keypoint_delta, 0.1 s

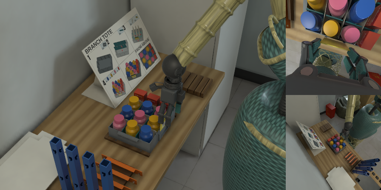R 95 1063 1053, -3 100 -8, 48 8 87, 79. Base. Camera 1187, -1 67 74, 100 1 0

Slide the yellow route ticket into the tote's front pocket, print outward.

R498501501502500502498501494 B500500500
